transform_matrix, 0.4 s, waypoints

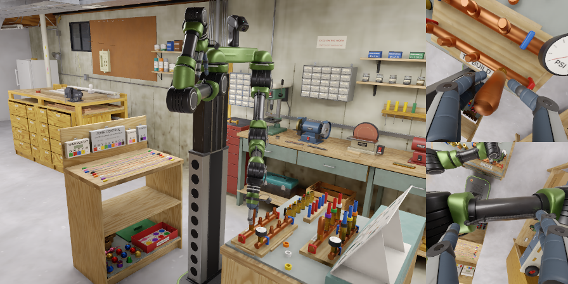R 144 -381 1643, 0 0 -100, 39 -92 0, 126, tips 0 -75 146, 12 74 147, -12 74 147. L 391 -281 986, -9 23 -97, 37 -90 -24, 36, tips 0 27 145, 12 -26 147, -12 -26 147. Base. Camera 1115 -1465 1733, -61 74 -27, 77 64 3
right matrix: 0.922 0.387 0.001 0.144 0.387 -0.922 0.005 -0.381 0.003 -0.004 -1.000 1.643; gripper: 0.126; thumb: 0.000 -0.075 0.146; index: 0.012 0.074 0.147; middle: -0.012 0.074 0.147
left matrix: 0.925 0.368 -0.091 0.391 0.380 -0.897 0.226 -0.281 0.002 -0.244 -0.970 0.986; gripper: 0.036; thumb: 0.000 0.027 0.145; index: 0.012 -0.026 0.147; middle: -0.012 -0.026 0.147
base: 0.000 0.000 0.000

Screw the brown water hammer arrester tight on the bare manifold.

right matrix: 0.922 0.386 0.002 0.143 0.386 -0.922 0.006 -0.381 0.004 -0.005 -1.000 1.643
left matrix: 0.922 0.376 -0.093 0.391 0.388 -0.894 0.226 -0.281 0.002 -0.244 -0.970 0.986; gripper: 0.028; thumb: 0.000 0.023 0.145; index: 0.012 -0.021 0.147; middle: -0.012 -0.022 0.147
